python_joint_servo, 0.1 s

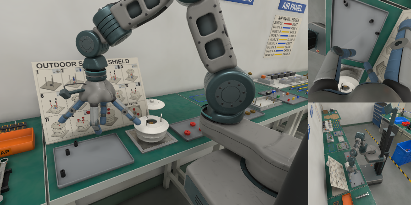R joints -19 -39 20 109 0 52 77, 414 364 94, 0 -1 -100, 94 -33 0, 39, tips 0 -27 158, 124 0 138, 0 31 158, -124 0 138. Torso joints 538. Base. Camera -136 396 411, 85 -34 -40, -35 -94 5
arm.servo_j([-0.326, -0.686, 0.344, 1.895, 0.005, 0.908, 1.346])
arm.gripper.move(0.039)
arm.move_thumb(0.000, -0.027, 0.158)
arm.move_index(0.124, 0.000, 0.138)
arm.move_middle(0.000, 0.031, 0.158)
arm.move_ring(-0.124, 0.000, 0.138)
torso.move(0.538)
base.move(0.000, 0.000, 0.000)

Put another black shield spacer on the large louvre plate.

arm.servo_j([-0.384, -0.664, 0.433, 1.794, 0.006, 0.915, 1.331])
arm.gripper.move(0.030)
arm.move_thumb(0.000, -0.023, 0.158)
arm.move_index(0.123, 0.000, 0.138)
arm.move_middle(0.000, 0.025, 0.158)
